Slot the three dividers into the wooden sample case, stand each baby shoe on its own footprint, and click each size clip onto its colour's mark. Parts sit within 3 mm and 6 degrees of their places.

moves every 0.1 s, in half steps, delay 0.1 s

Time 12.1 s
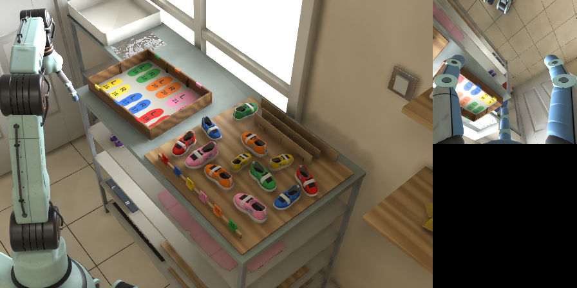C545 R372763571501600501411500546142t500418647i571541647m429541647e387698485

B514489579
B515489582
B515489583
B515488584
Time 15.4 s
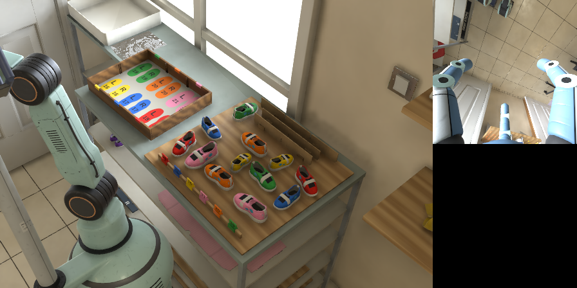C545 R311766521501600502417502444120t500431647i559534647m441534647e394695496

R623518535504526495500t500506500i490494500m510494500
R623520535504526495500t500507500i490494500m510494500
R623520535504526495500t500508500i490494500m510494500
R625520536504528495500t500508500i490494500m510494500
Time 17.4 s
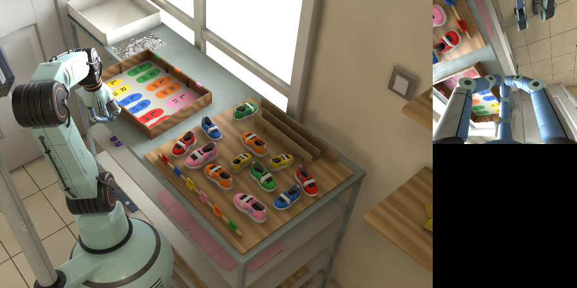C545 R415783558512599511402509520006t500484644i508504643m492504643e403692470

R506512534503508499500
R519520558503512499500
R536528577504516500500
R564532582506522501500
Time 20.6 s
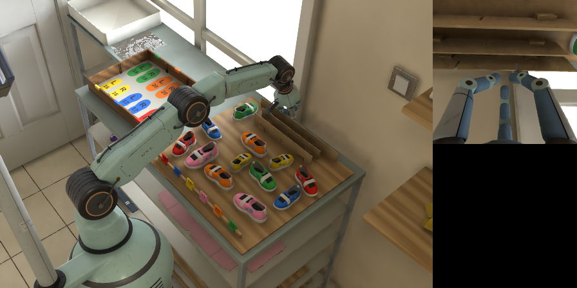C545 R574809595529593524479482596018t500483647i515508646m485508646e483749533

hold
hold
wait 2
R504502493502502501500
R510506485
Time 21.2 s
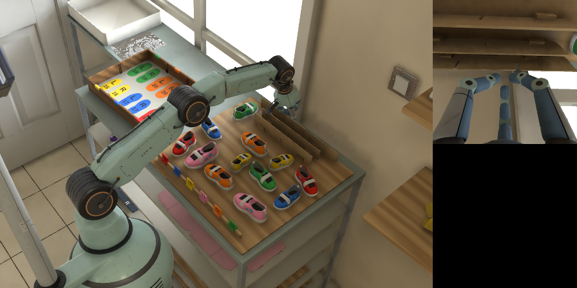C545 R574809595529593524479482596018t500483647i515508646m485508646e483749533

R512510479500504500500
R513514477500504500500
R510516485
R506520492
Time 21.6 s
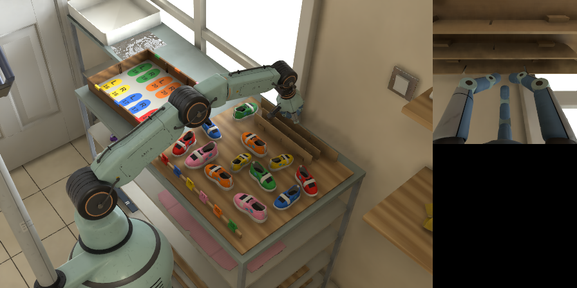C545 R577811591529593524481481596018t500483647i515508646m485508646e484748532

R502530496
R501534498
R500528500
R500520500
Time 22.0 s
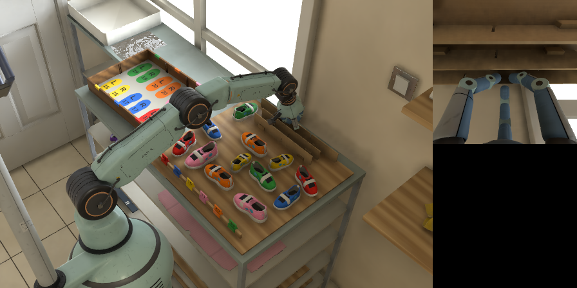C545 R577818590529593524481481596018t500483647i515508646m485508646e485749532

hold
hold
hold
Rt500505500i496498500m504498500
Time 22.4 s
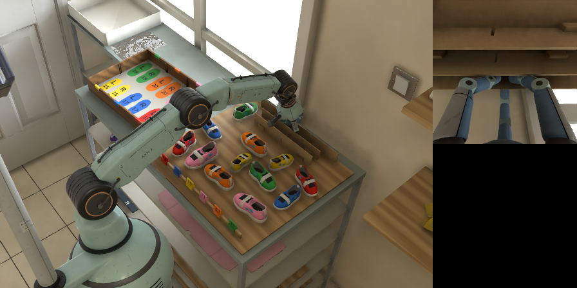C545 R577819590529593524481481596018t500483647i515508646m485508646e485750532

hold
Rt500505500i496498500m504498500
Rt500505500i496498500m504498500
Rt500505500i496498500m504498500
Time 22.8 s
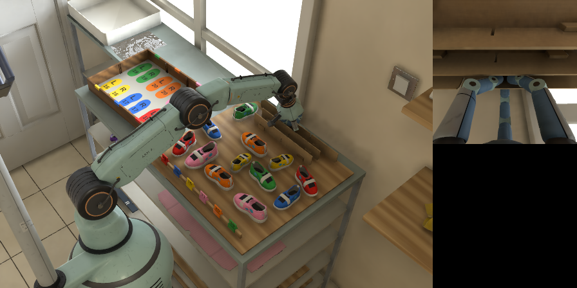C545 R577819590529593524481481596009t500488647i511506646m489507647e485750532

Rt500505500i496497500m500499500
Rt500506500i495497500
Ri495497499m500500499
Rt500503498i497499498m504497498
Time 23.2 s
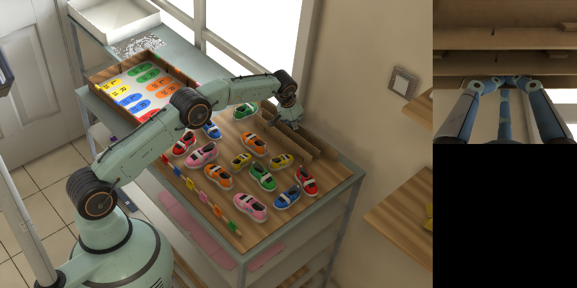C545 R577819590529593524481481596005t500492648i508504647m488507648e485749532

Rt500505496i494497495m509494495
Rt500506496i493496495m510494495
R499496502i492496496
R499488502i494497497m508495496
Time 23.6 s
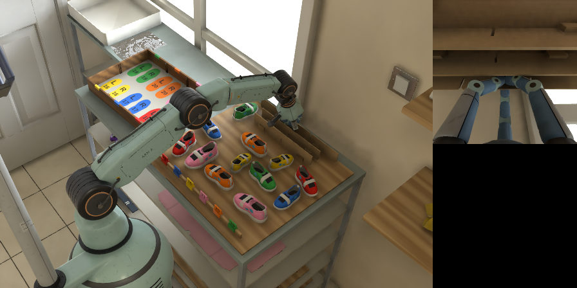C545 R577819590529593524481481596003t500493647i507503646m489507647e485750532

R500482500t500505498i495498498m507496497
R503480499
R502474501
R500468500
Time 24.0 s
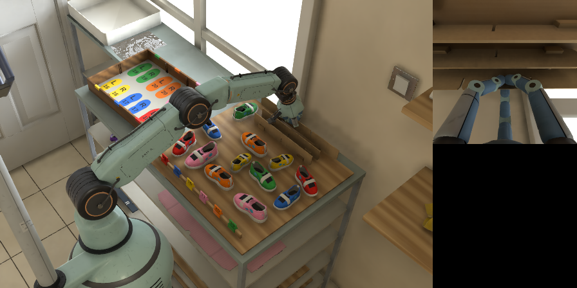C545 R577815590529593524481481596003t500493647i507503646m489507647e485749532

R495458496
R492450494
R490448493
R491454491
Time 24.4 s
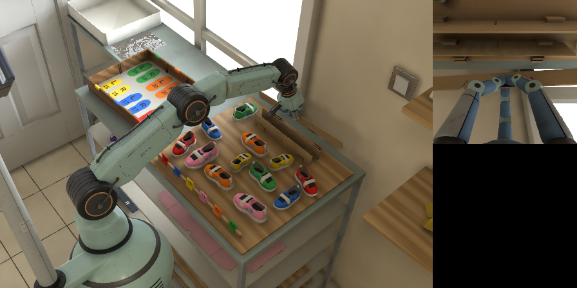C545 R576806589529593524481481596002t500493647i507503647m490506647e483745531

R495472493
R499490497
hold
hold
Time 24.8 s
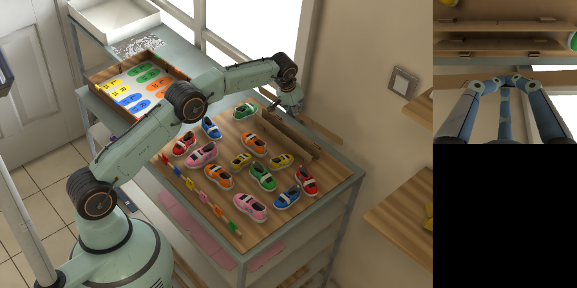C545 R575800588529593524481481596002t500493647i507504647m490506647e482742529

R484500506499502502500
R467498513t500509495i490495493m511493493
R442496523496500503500t500515491i482490487m518488487
R420498532496500505500t500519488i477488483m523485483
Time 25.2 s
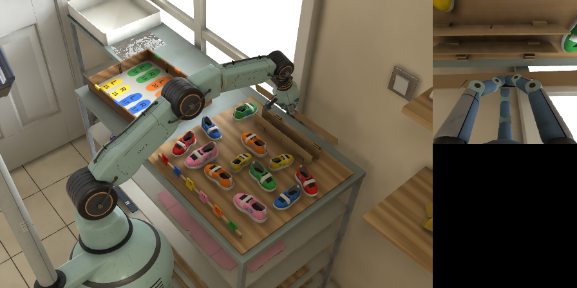C545 R570800590528593523482481597001t500494647i507503646m491506647e479739530

R402498541495500506500t500520487i477487482m524485482
R390500544493500505500t500518489i478488484m522486484
R385500544493500505500t500520487i476486481m525485481
R384498546492500507500t500522485i473485478m527483478
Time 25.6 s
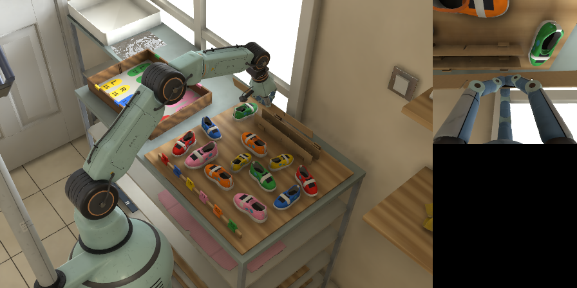C545 R548800599525595519483485597000t500494646i506503645m492506646e466729535

R386498547492500507500t500525482i471484474m530482474
R386500547494500508500
R384500546494500508500
R384500546494500508500t500522485i473485478m527483478
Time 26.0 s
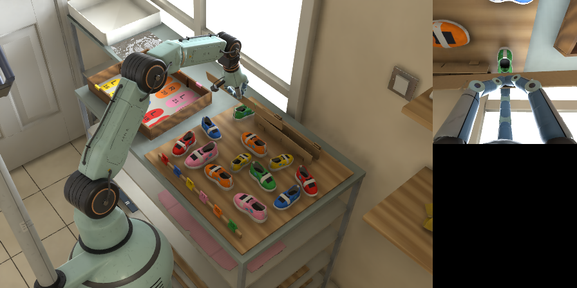C545 R523800609521597515484489598000t500495646i506503645m492506646e453722539

R386500547492498507500t500524483i471484474m529482475
R384500546492498507500t500522485i473485478m527483478
R386498547494500508500t500519488i477487482m523485482
R384500546494500508500t500517489i479488484m522486484
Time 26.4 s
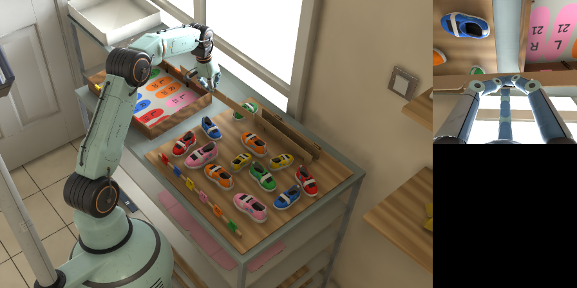C545 R498800620516598510484493598000t500495646i506503645m492506646e441721543

R387500545495500506500t500520487i476487481m525485481
R389500546495500506500t500519488i477487482m523485482
R386500547494500508500t500518489i478488484m522486484
R386500547494500508500t500519488i477487482m523485482
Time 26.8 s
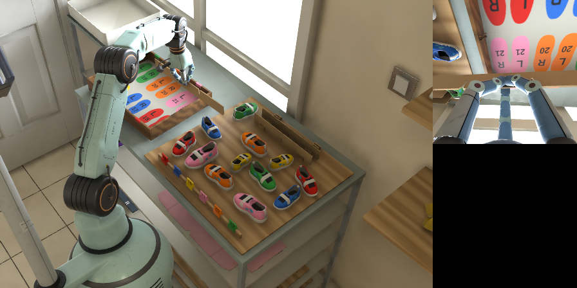C545 R473800630511599505484497599000t500495646i506503645m492506646e432722548

R386500547494500508500
R389500546495500506500t500518489i478488484m522486484
R403502540495500506500t500520487i476487481m525485481
R420506532496500505500t500522485i473485478m527483478
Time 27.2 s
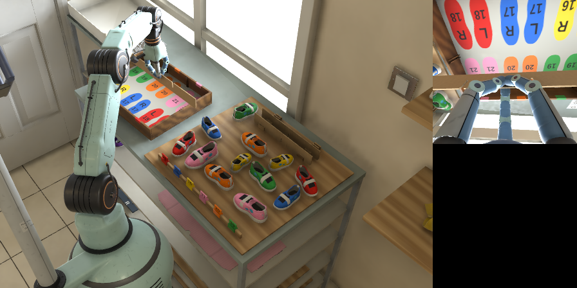C545 R448800640507600501484500599000t500494646i506503645m492506646e424729555

R444512524496500503500t500525483i471484474m530482475
R463514516498500504500t500522485i473485478m527483478
R480512508t500517489i479488484m522486484
R489506504
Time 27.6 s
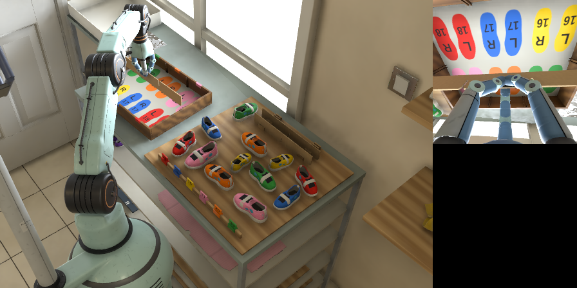C545 R437803645504600498485503599000t500495646i506503645m492506646e420736560

hold
Rt500518489
hold
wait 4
R502506501
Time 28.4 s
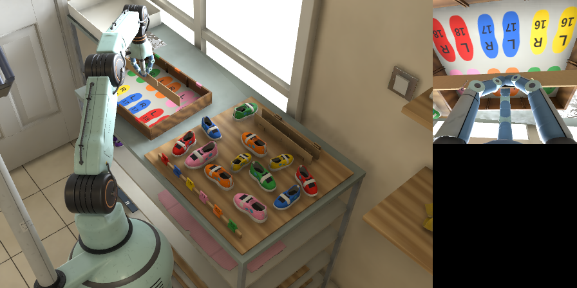C545 R436803645504600498485502599000t500494646i506503645m492506646e419737560

R502510501503500499500
R502510501504500497500
R503508499
R502510501
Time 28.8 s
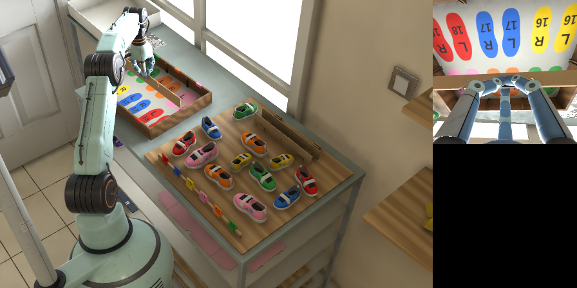C545 R436805645505600500484501599000t500494646i506503645m492506646e419736560

R500512500
R500514500
R500514500
R502508496
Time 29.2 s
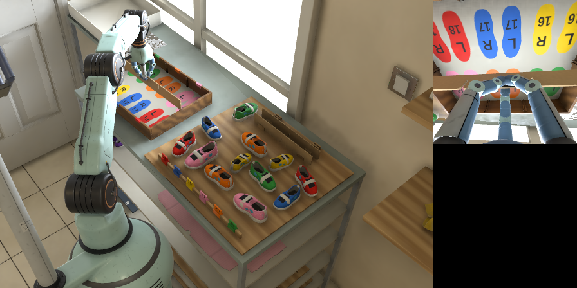C545 R436808645505600500485501599000t500494646i506503645m492506646e419736560

R504504495
R504504495t500519488i477487482m523485482
R504506497t500521486i474486479m526483479
R502506501499500497500t500523484i472484476m528481476
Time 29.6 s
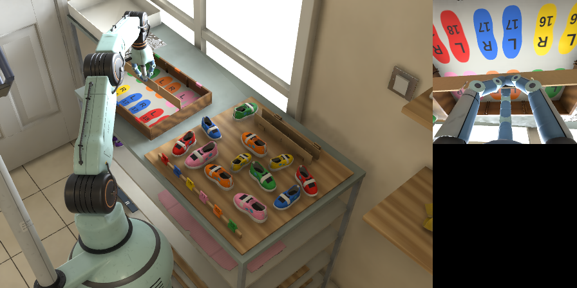C545 R436809645505600500484501599000t500495646i506503646m492507646e419736560

R499506502t500524483i471483474m529480474
R500504500m529481474
hold
R503504499t500522485i473485477m527483478
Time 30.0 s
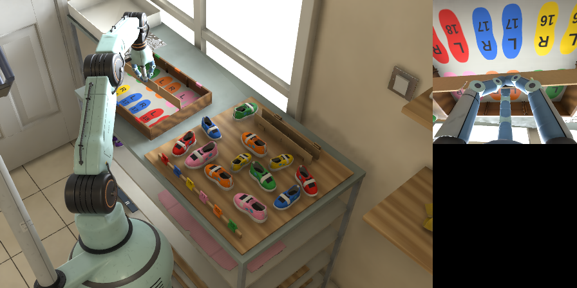C545 R436810645506600500484501599000t500495646i506503645m492506646e419737560

R503506499t500524483i471483474m529481474
hold
R501502498
hold
hold
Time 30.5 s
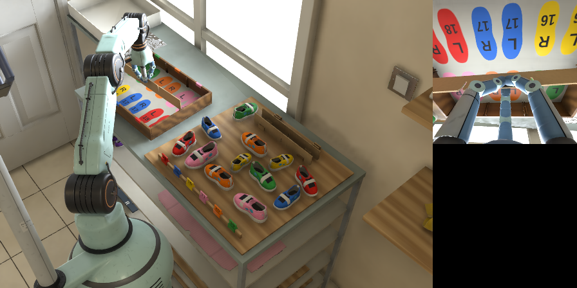C545 R436811645506600500484501599000t500495646i506503645m492506646e419737561

hold
R500492500
R500484500
R501480498t500522485i473485477m527483478
R504482497t500517489i479488484m522486484
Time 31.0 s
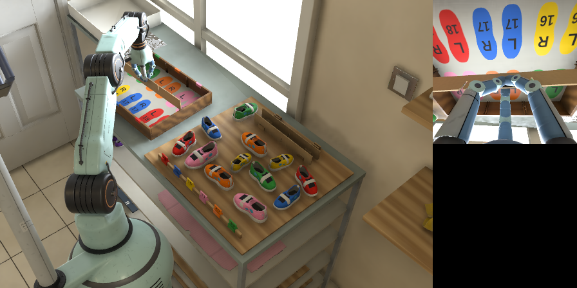C545 R436809645506600500485501599000t500495646i506503645m492506646e419737560

R503482499
R500484500
R497490501
hold
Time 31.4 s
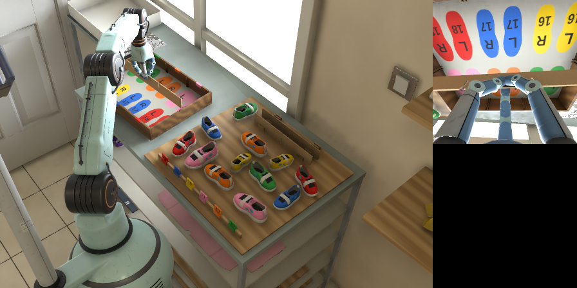C545 R437805645506600500484501599000t500495646i506503646m492506646e419736560

R500500500
hold
hold
R499502502498500499500
R499504502496502498500
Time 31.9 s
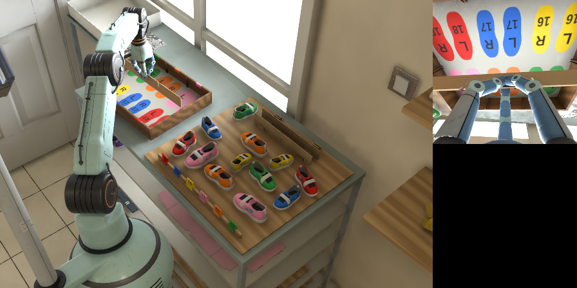C545 R436805645506600500484501599000t500495646i506503646m492506646e419736560

R499508502
R500512500
R500514500
R499514502
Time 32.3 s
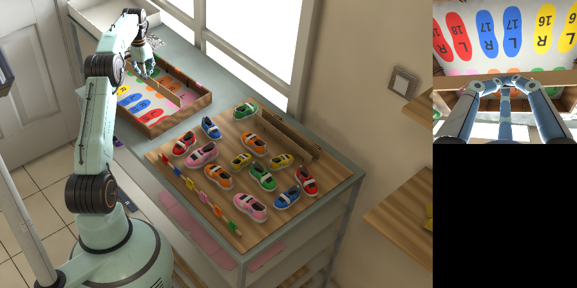C545 R436807645507600498485503599000t500495646i506503646m492506646e419738561

R496510503
R496504505
R496504503
R500506500502500501500
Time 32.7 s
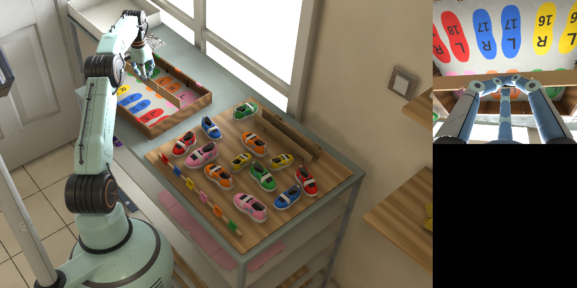C545 R436809646507600498485503599000t500494646i506503645m492506646e419739562

R501504498
R502502496502500501500
hold
R500502500
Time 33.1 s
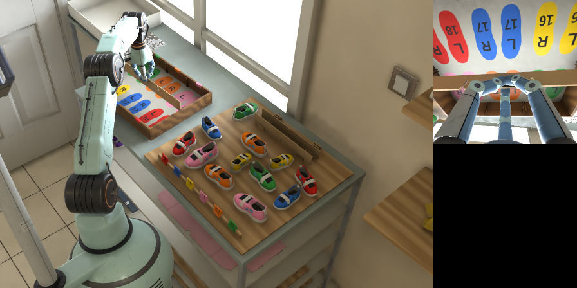C545 R436810645506600499485502599000t500494646i506503646m492506646e419737561

R500504500
R500506500
hold
hold
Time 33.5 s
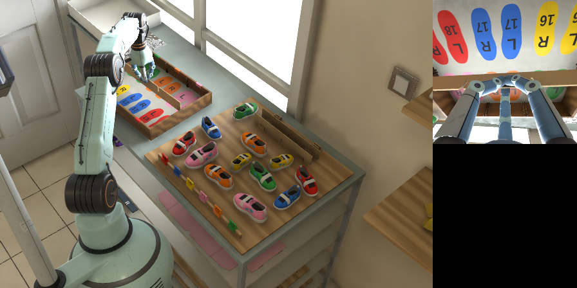C545 R436811645506600499485502599000t500494646i506503646m492506646e419737561

hold
R499504502
R499510502
R503512499
R504510497
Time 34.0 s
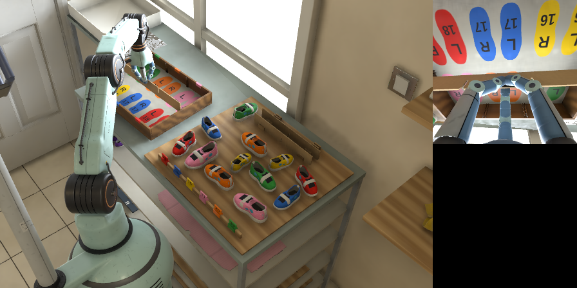C545 R436812646506600499485502599000t500494646i506503646m492506646e419738561

R501510498
R497512501t500519488i477487482m523485482
R500512500t500521486i474486479m526483479
R504512497t500520487i475487481m525484481
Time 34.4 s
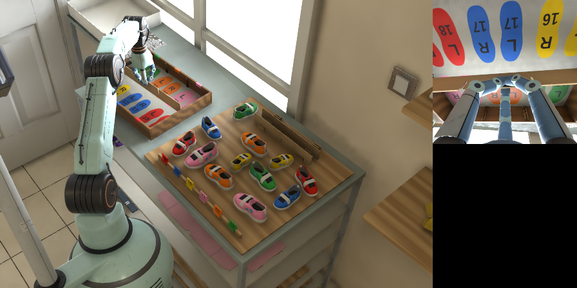C545 R436815646506600499485502599000t500494646i506503645m492506646e419738561

R500512500t500518489i478488484m522486484
R499512502t500519488i477487482m523485482
R500512500t500518489i478488484m522486484
R502510496
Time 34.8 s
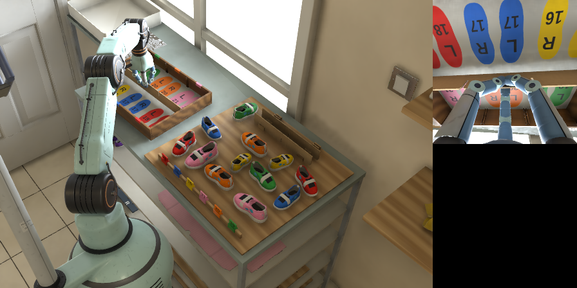C545 R436817646506600499485502599000t500495646i506503646m492506646e419739562

R501510498
R500508500t500519488i477487482m523485482
R500506500t500521486i474485479m526483479
Rt500517489i478488484m522486484
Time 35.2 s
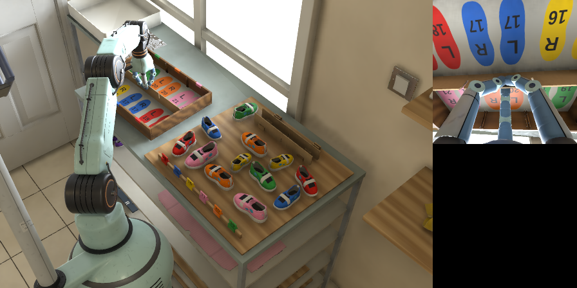C545 R436819645506600499485502599000t500495646i506503646m492506646e418739562

Rt500519488i477487482m523485482
Rt500518489i478488484m522486484
Rt500520487i476486481m525484481
Rt500522485i473485477m527483477
Rt500518488i478488483m522486483
Rt500506496i492495495m508495495
Rt500499500i501501500m499501500
Rt500497500i503502500m497502500
Rt500495500i504503500m496502500
Rt500491500i506504500m493503500
Ri506504501m493503500
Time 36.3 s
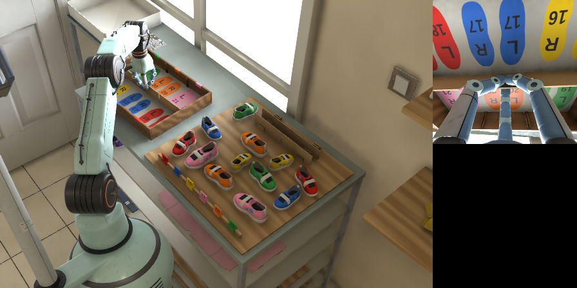C545 R436819645506600499485502599005t500491646i509504646m489508646e418739562

Rm498500500
R500498500
R500486500
R499470502
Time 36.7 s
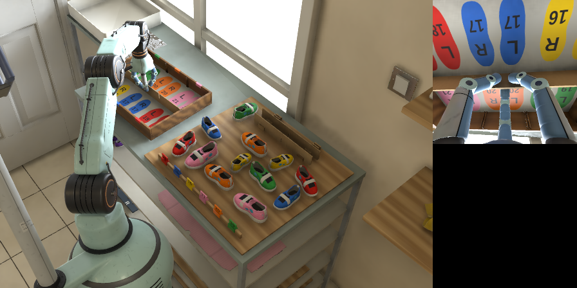C545 R436819645506600499485502599018t500484646i514508646m484509646e418739562

R499454502
R503446499
R515452492
R532470484
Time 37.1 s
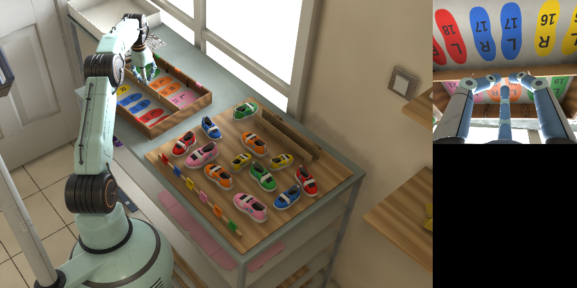C545 R436810646506600499485502599017t500484646i515508647m485509646e419737561

R556484472502500501500
R577496462
R595498451503500499500
R607500445
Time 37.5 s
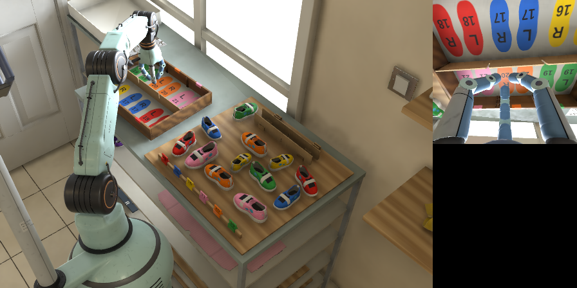C545 R448806640506600500485501599017t500484646i515508647m485509646e423731556

R612500443501500498500
R611500445502500496500
R612500443
R613498442503500499500
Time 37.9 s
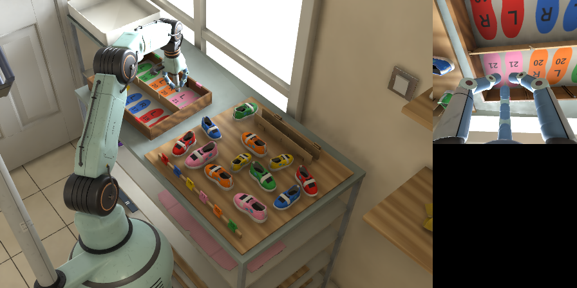C545 R472806627507600502485499599017t500484646i515508647m485509646e432724549

R612500443503500499500
R612500443502500496500
R611500445502500496500
R612500443
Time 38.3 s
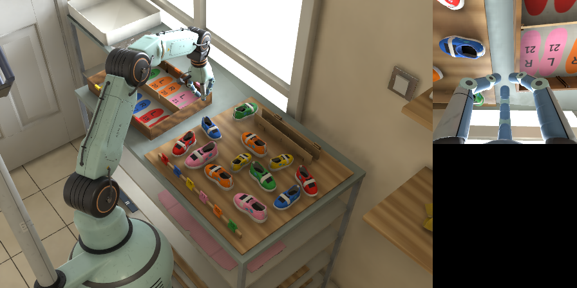C545 R496806615508600504485497599017t500484646i515508647m485509646e442722544

R610500442501500498500
R612500443504500497500
R612500443
R612500443502500496500
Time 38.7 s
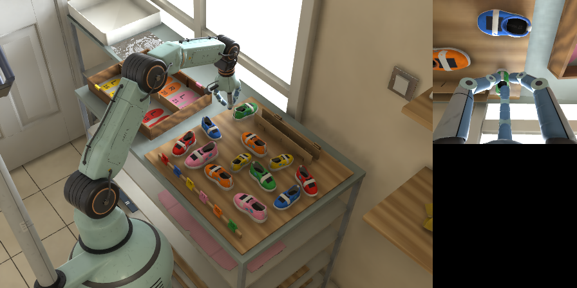C545 R521806602509599506485496599017t500484646i515508647m485509646e454724540

R612502443502500496500
R611502445
R597504452503500499500
R580506459
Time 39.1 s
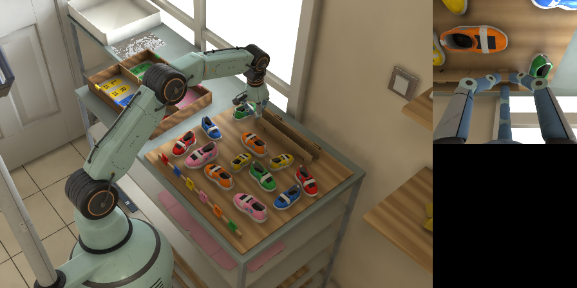C545 R545806589510599507484495599017t500484646i515508647m485509646e469731535

R556510472502500496500
R536514482
R520512490
R511508496
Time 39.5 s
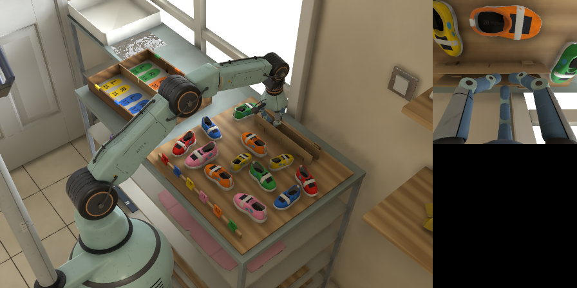C545 R558808582511599508484494599017t500484646i515508647m485509646e478738532

hold
hold
hold
hold
hold
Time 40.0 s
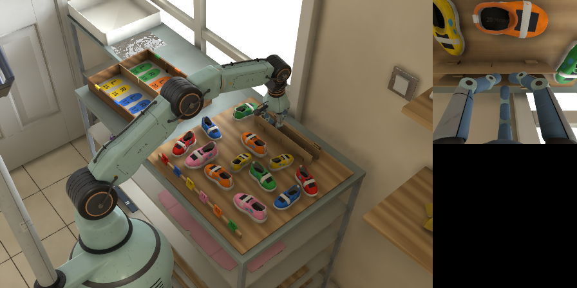C545 R560809582511599508484494599017t500484646i515508647m485509646e479739532

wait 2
R499508497502500501500
R499516497
R499520497
R499522497
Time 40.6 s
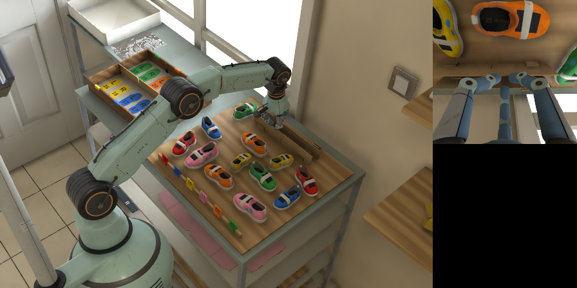C545 R560811581511599509484493599017t500484646i515508647m485509646e479739531

R499528497
R498532499
R500528500
R500520500
